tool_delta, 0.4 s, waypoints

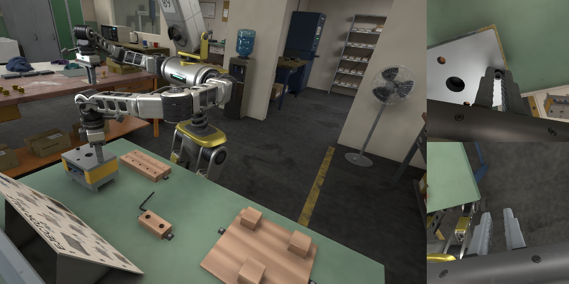R -550 298 1066, 0 100 0, -82 0 57, 17. L -363 455 667, 0 100 0, 49 0 -87, 12. Base. Camera 590, 4 47 88, 100 -9 0

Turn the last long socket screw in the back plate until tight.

R500500501500500500500 L500500500501500571515
